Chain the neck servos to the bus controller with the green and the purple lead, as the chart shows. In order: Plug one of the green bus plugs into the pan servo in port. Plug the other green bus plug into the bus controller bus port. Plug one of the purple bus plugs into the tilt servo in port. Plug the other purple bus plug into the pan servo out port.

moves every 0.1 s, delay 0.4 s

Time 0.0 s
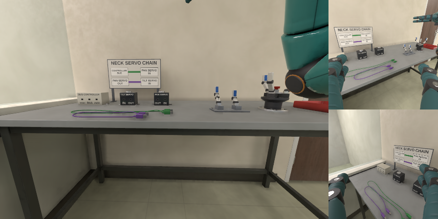C512 R503429336426506567567499574126t500425646i512574647m488574647e577493311 L405458284553507584584505447126t500575645i512426647m488426647e374519200 E486511

hold
R500496499 L500496499
R501487498501500500500e499489498 L500488498501500500500e500490499
R501477497e500481495 L500479498e502481498
R501471497501500501500e500475493 L501473498501500501500e501474498
R501472498e499475492 L501472499e500473498
R500474498501500500500e499477490 L500474499501500500500e501474497
R500479499e500481488 L500479500e504478495
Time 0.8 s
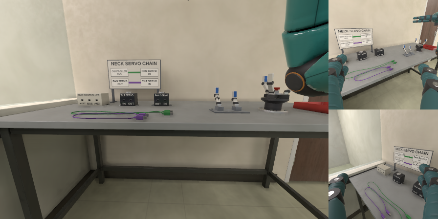C511 R505432339427506568568498574126t500425646i512574647m488574647e579497314 L407460288554507584584505446126t500575645i512426647m488426647e374524205 E486511

R500484501499500500500e500485486 L500483500e504479493
R500489503e500489484 L499487502498500500500e505479491
R499499506498500499500e500497482 L499497504e506485490
R498506506 L499504504498500499500
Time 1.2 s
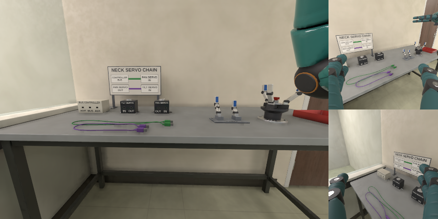C511 R508428335426504567567497574126t500425646i512574647m488574647e581495309 L411457283553505585584507447126t500575645i512426647m488426647e379521200 E486511

R499506503
R500502501
hold
hold
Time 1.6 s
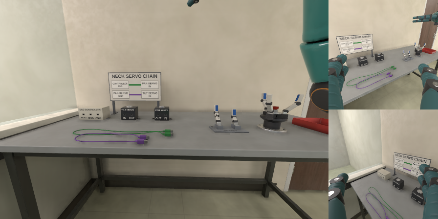C510 R506435333426506567567498574126t500425646i512574647m488574647e579501298 L408464281554507584584506446126t500575645i512426647m488426647e378524194 E486511

B501501499
B503503496
B505507492
B508511487
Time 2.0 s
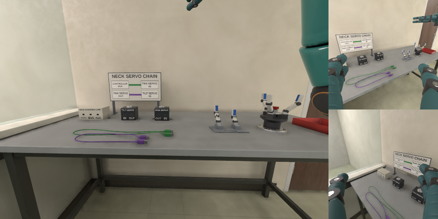C510 R506437334426506567567498574126t500425646i512574647m488574647e579502297 L408465282554507584584504446126t500575645i512426647m488426647e379524193 E486511

B512515483
B515519480
L499501501 B517522476
B519524472
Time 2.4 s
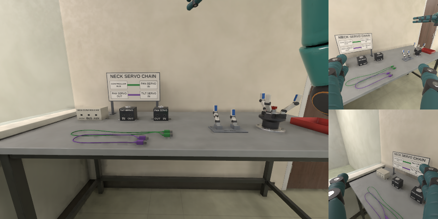C510 R506437334426506567567498574126t500425646i512574647m488574647e579502298 L408465283554507584584505446126t500575645i512426647m488426647e378524193 E486511

B521526469
B523529466
B525531463
B527533461
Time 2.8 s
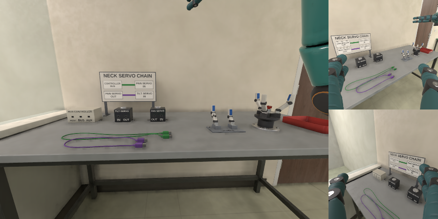C511 R504435338426506568568498574126t500425646i512574647m488574647e578500301 L406463286554507584584504446126t500575645i512426647m488426647e378522196 E486511

B529535460
B529536459
B530536458
B530537457
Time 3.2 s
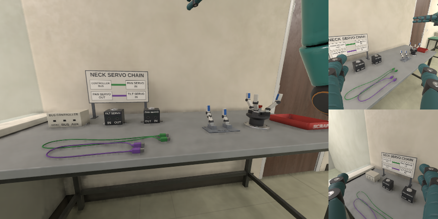C512 R505438334427506568568498573126t500425646i512574647m488574647e579504297 L407466284555507583583505445126t500575645i512426647m488426647e378526193 E486511

B530537457
B530536457
B529535458
B528534460
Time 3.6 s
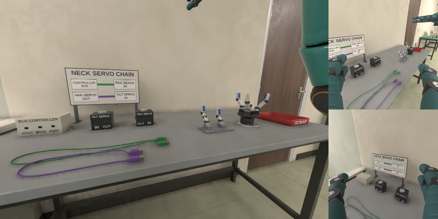C511 R507437333427506568568498573126t500425646i512574647m488574647e580502297 L408465283555507583583505445126t500575645i512426647m488426647e380524192 E486511

B527533462
B525532464
B523530466
B522527469
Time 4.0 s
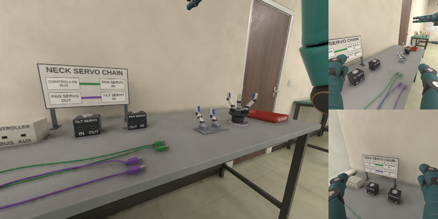C511 R503436333427506568568498573126t500425646i512574647m488574647e576502296 L404465283555507583583504445126t500575645i512426647m488426647e376524192 E486511

B520524472
B517521476
B514517479
B511514483
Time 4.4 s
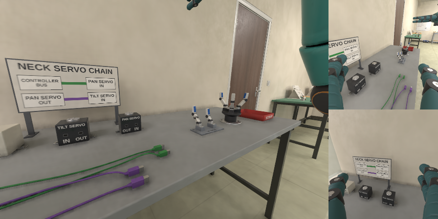C512 R502436335426506567567498574126t500425646i512574647m488574647e576502299 L404465284554507584584504446126t500575645i512426647m488426647e376524193 E486511

B508511488
B505507492
B502503496
hold
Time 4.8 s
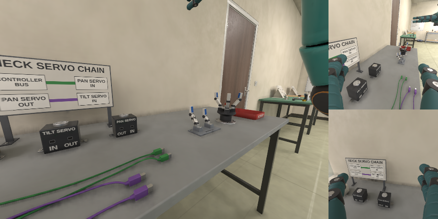C511 R508438335426506567567498574126t500425646i512574647m488574647e581504299 L410466284554507584584504446126t500575645i512426647m488426647e381526194 E486511

hold
hold
hold
hold
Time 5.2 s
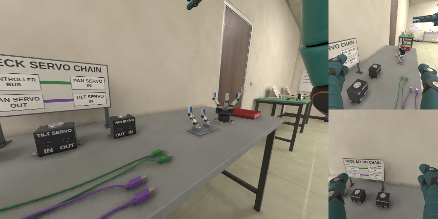C512 R506438336426506567567498574126t500425646i512574647m488574647e579503300 L408466284554507584584504446126t500575645i512426647m488426647e379525195 E486511

hold
hold
E512510
E538531
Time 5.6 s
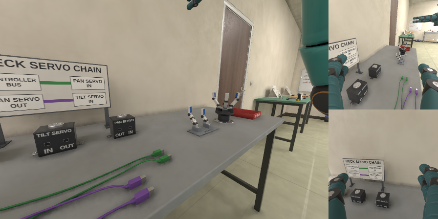C512 R506438336426506567567498574126t500425646i512574647m488574647e579503300 L408466284553507584584505446126t500575645i512426647m488426647e379525196 E486511

E569556
E590573
E590573
E569556
hold
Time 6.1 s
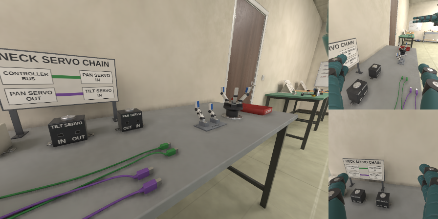C514 R512437333429506571571498571126t500425646i512574647m488574647e583502293 L412465285558507581581505442126t500575645i512426647m488426647e378525199 E492515

hold
hold
hold
hold
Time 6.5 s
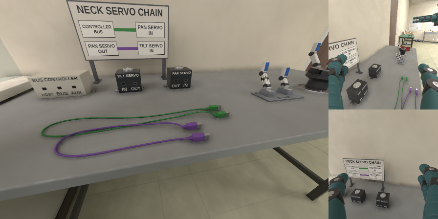C531 R547432323460506591591498540126t500425646i512574647m488574647e599498260 L437461315583507555555505417126t500575645i512426647m488426647e374520247 E512532

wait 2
Lt500502498i500503500m500503500
Lt500490503i500516504m500516504
Lt500487504i500520505m500520505
Lt500486504i500521504m500521504
Lt500489503i500521503m500521503
Lt500492501i500521501m500521501
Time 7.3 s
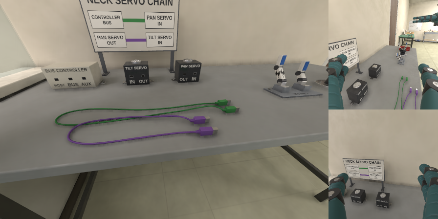C533 R554431322465506594594498535126t500425646i512574647m488574647e602496256 L443459321586507550550505413126t500575645i512427647m488427647e377518256 E514533

Lt500493501i500521500m500521500
Lt500493500i500520498m500520498
Lt500493500i500520497m500520497
Lt500491499i500520496m500520496
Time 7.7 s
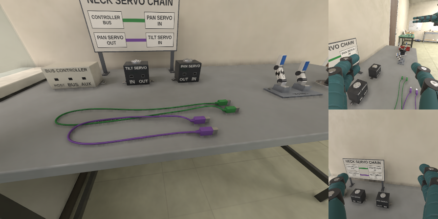C533 R554431322465506594594498535126t500425646i512574647m488574647e602496256 L443459321586507550550505413094t500561649i512450652m488450652e377518256 E514533

Lt500490499i500519495m500519495
Lt500490498i500518494m500518494
Lt500490497i500513494m500513494
L502497500499501498500t500490497i500509495m500509495
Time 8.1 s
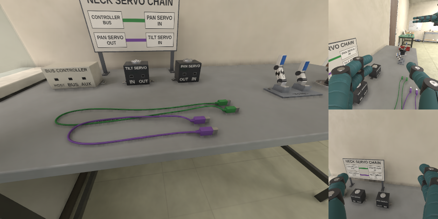C533 R554431322465506594594498535126t500425646i512574647m488574647e602496256 L443459321586507550550505413061t500553650i512475651m488475651e377518256 E514533

L504494500498503495500i500505496m500505496
L507489500497505491500
L510484500496507488500
L511481500495509486500
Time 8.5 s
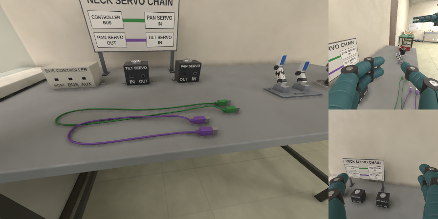C533 R554431322465506594594498535126t500425646i512574647m488574647e602496256 L443459321586507550550505413027t500540648i512496644m488496644e377518256 E514533

L512481500494509485500
L512481499494509484500
L512481499495509484500
L513481500495509485500
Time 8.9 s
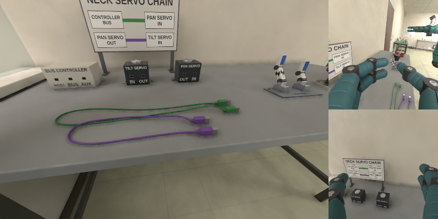C533 R554431322465506594594498535126t500425646i512574647m488574647e602496256 L447454321590498544543495410016t500534646i512501641m488501641e380519260 E514533

L513481500495508485500
L512481501494508485500
L512482501493509485500
L513484502493509485500
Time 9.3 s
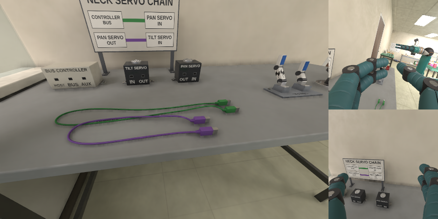C533 R554431322465506594594498535126t500425646i512574647m488574647e602496256 L452445320593480532527478406016t500534646i512501640m488501640e387521266 E514533

L513485504493508486500
L512485505492508487500
L512486506491508487500
L513487507490508487500
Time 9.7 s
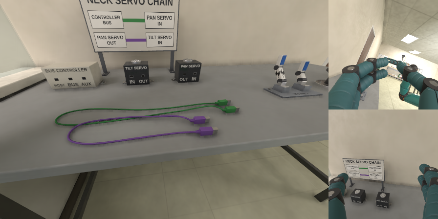C533 R554431322465506594594498535126t500425646i512574647m488574647e602496256 L457436320590461522508465407016t500534646i512501640m488501640e395523272 E514533

L512488507490508487500
L512489508490508488500
L512490510489507489500
L512490511488507489500
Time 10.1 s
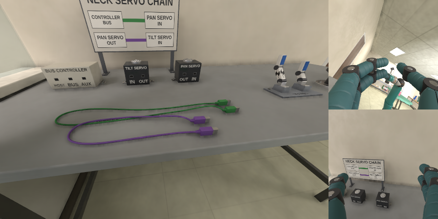C533 R554431322465506594594498535126t500425646i512574647m488574647e602496256 L463429322582446517488454412016t500534646i512501640m488501640e404525277 E514533

L512492512487508489500
L512493512487508490500
L513493512487508490500
L514495513487508491500
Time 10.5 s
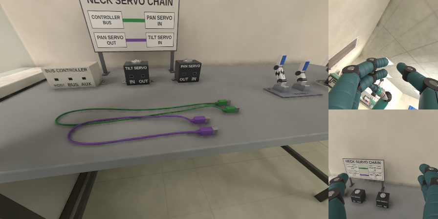C533 R554431322465506594594498535126t500425646i512574647m488574647e602496256 L468423326573434517469445423016t500534646i512501640m488501640e412526280 E514533

L516497513486508492500
L518498512485507492500
L519499510486507493500
L521501509486508494500
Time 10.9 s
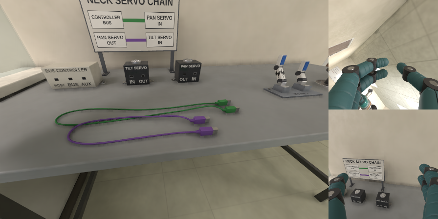C533 R554431322465506594594498535126t500425646i512574647m488574647e602496256 L474420332565427523451437440016t500534646i512501640m488501640e416525283 E514533

L522504511485507495500
L522507513484506495500
L525509513483506496500
L528510512483506498500
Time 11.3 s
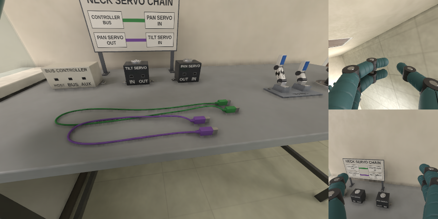C533 R554431322465506594594498535126t500425646i512574647m488574647e602496256 L481419337559425531437433460016t500534646i512501640m488501640e409518287 E514533

L529512510483507499500
L530514509483507499500
L532514509483507500500
L532516508483506501500
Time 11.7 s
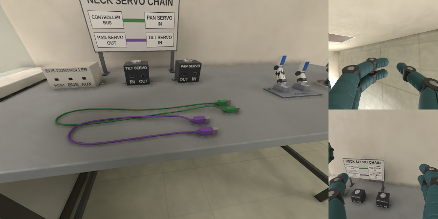C533 R554431322465506594594498535126t500425646i512574647m488574647e603496256 L492422342557430543428432484016t500534646i512501640m488501640e399500293 E514533

L532518506483505502500
L531519503483505503500
L531521501483505504500
L530523499484505505500
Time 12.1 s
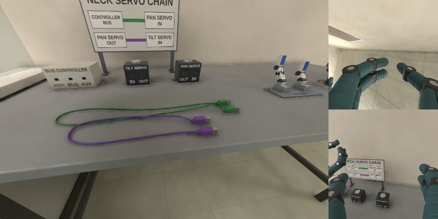C533 R554431322465506594594498535126t500425646i512574647m488574647e602496256 L505428347561441553427432509016t500534646i512501640m488501640e404493298 E514533

L530525497484505506500
L530526495484504506500
L529528493484503507500
L528530491484503509500
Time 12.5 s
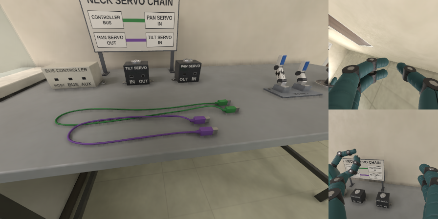C533 R554431322465506594594498535126t500425646i512574647m488574647e602496256 L519437349567459561431435532016t500534646i512501640m488501640e410486303 E514533

L528531489485503510500
L527533487485503511500
L526534486485502511500
L523533486486501512500
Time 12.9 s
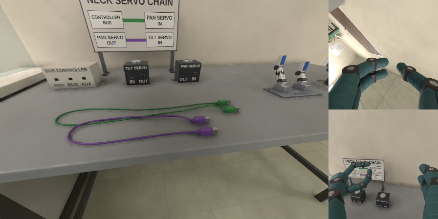C533 R554431322465506594594498535126t500425646i512574647m488574647e602496256 L533449347574480564439439551016t500534646i512501640m488501640e418481306 E514533

L520534485487501513500
L516534485488501513500
L513534485488501513500
L510533484489500514500
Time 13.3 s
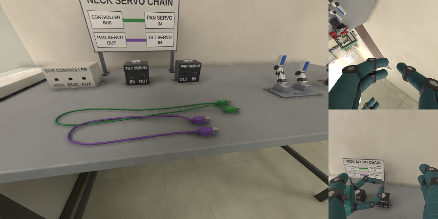C533 R554431322465506594594498535126t500425646i512574647m488574647e602496256 L545464341577507563451444567016t500534646i512501640m488501640e426475308 E514533

L507532484490499515500
L504533484491499515500
L501533483492498516500
L497532483493498517500
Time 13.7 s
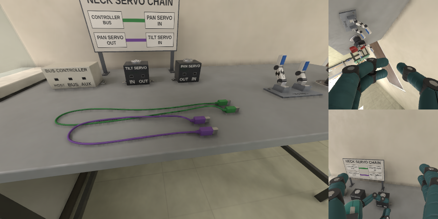C533 R554431322465506594594498535126t500425646i512574647m488574647e602496256 L552480334574533558462449577016t500534646i512501640m488501640e435471309 E514533

L494532483493498517500
L492533483493497517500
L492533483494497517500
L491533483494498518500
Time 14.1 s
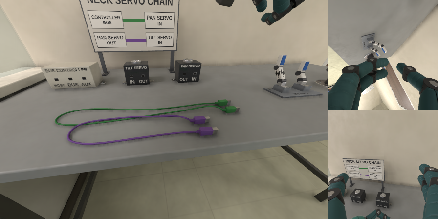C533 R554431322465506594594498535126t500425646i512574647m488574647e602496256 L554496327563557553472452583016t500534646i512501640m488501640e444468309 E514533

L491532483494498517500
L492533484495497516500
L493533486496497515500
L495533490496498511500
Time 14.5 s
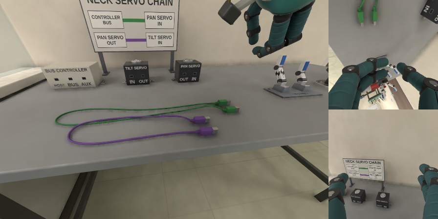C533 R554431322465506594594498535126t500425646i512574647m488574647e602496256 L550511319543576549481455587016t500534646i512501640m488501640e452467308 E514533

L496531494497499507500
L498523497
L500514499
L500507500
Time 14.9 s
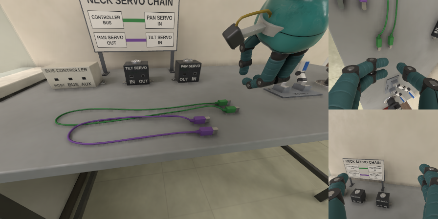C533 R554431322465506594594498535126t500425646i512574647m488574647e602496256 L546525312522587544489458590016t500534646i512501640m488501640e461469306 E514533

L500502500
hold
hold
L499504503
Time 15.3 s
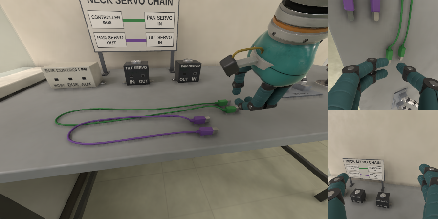C533 R554431322465506594594498535126t500425646i512574647m488574647e602496256 L545536310516589542490459591016t500534646i512501640m488501640e464474305 E514533

L498508506500499500500
L497512509e498503500
L497515511500499500500
L497516509500499500500
L498516506
